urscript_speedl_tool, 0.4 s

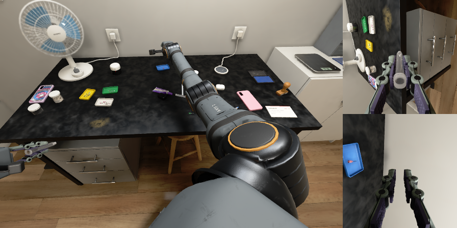R -46 400 886, -24 34 91, -8 -94 33, 15. L -442 456 253, 16 65 74, 3 75 -67, 14. Camera 1312, 0 74 67, 100 0 0

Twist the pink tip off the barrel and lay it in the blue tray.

speedl(in_tool([-0.001, 0.088, -0.032, 0.00, 0.00, 0.00]), a=5) # right
rq_move(219) # right
speedl(in_tool([0.012, -0.068, -0.061, 0.00, 0.00, 0.00]), a=5) # left
rq_move(235) # left
